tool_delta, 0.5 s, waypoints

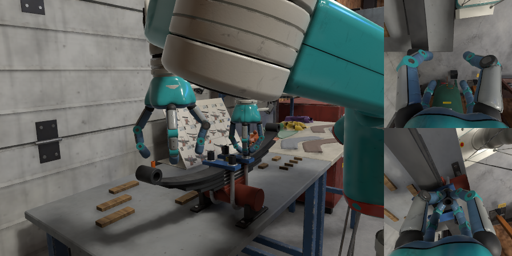R 145 203 795, 0 100 -1, -26 -1 -97, 14, tips 0 -14 122, 15 0 122, 0 13 123, -13 0 123. L -37 125 497, 1 100 0, 99 -1 11, 77, tips 0 45 123, 45 0 123, 0 -45 123, -45 0 123. Base. Camera 381, 0 17 98, 100 3 0

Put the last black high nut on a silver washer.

R500500499500500511486t500517490i478499487m500476485r522499487 L500500499500499500499t500500500i500500500m500500500r501500500 B501500499
